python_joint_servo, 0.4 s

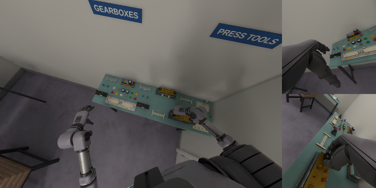R joints -36 38 111 63 -46 -55, 241 -346 83, -1 0 -100, 62 79 -1, 20, tips 14 30 123, 22 66 125, 5 64 124, -11 40 60, -27 38 54. L joints -14 14 123 22 -59 -7, 436 276 231, 21 -9 -97, -94 24 -23, 96, tips 15 12 123, 26 -105 124, 5 -106 125, -16 -106 122, -40 -102 103. Torso joints 645. Base. Camera 213 -20 933, 34 -13 -93, -35 -94 0
right.servo_j([-0.623, 0.658, 1.944, 1.095, -0.809, -0.960])
right.gripper.move(0.020)
right.move_thumb(0.014, 0.030, 0.123)
right.move_index(0.022, 0.066, 0.125)
right.move_middle(0.005, 0.064, 0.124)
right.move_ring(-0.011, 0.040, 0.060)
right.move_little(-0.027, 0.038, 0.054)
left.servo_j([-0.246, 0.250, 2.150, 0.385, -1.021, -0.116])
left.gripper.move(0.096)
left.move_thumb(0.015, 0.012, 0.123)
left.move_index(0.026, -0.105, 0.124)
left.move_middle(0.005, -0.106, 0.125)
left.move_ring(-0.016, -0.106, 0.122)
left.move_little(-0.040, -0.102, 0.103)
torso.move(0.645)
base.move(0.000, 0.000, 0.000)

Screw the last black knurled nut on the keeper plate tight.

right.servo_j([-0.718, 0.299, 1.971, 0.126, -0.601, 0.190])
right.gripper.move(0.005)
right.move_thumb(0.018, 0.047, 0.118)
right.move_index(0.021, 0.057, 0.123)
right.move_middle(0.005, 0.057, 0.122)
right.move_ring(-0.011, 0.041, 0.057)
right.move_little(-0.027, 0.040, 0.051)
left.servo_j([-0.246, 0.250, 2.149, 0.384, -1.021, -0.115])
